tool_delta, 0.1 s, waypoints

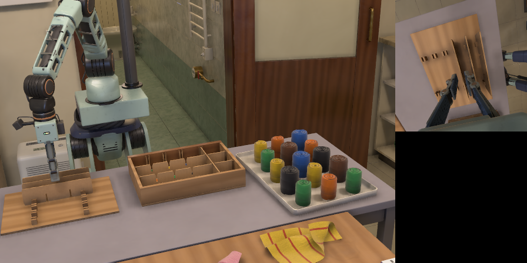R -480 699 1390, -1 100 0, -29 0 96, 22. Base. Camera 801, -2 39 92, 100 5 0

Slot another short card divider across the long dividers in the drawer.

R498500523 B501500501
